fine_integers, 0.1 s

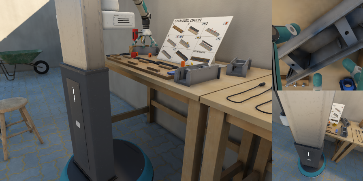R 705 341 927, 0 0 -100, 92 40 0, 96, tips 0 -56 147, 113 -37 129, 33 45 146, -33 45 146, -113 -37 129. Base. Camera -501 -833 1100, 64 69 -34, 73 -68 -1
70521,34142,92700,17249,26244,-83,9556,0,-5594,14658,11252,-3651,12927,3289,4512,14612,-3266,4496,14649,-11266,-3671,12924,0,0,0

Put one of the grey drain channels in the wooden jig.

70509,34139,92083,17245,26237,-60,9627,0,-5583,14628,11242,-3699,12938,3282,4596,14611,-3220,4486,14664,-11314,-3678,12939,-1,3,0
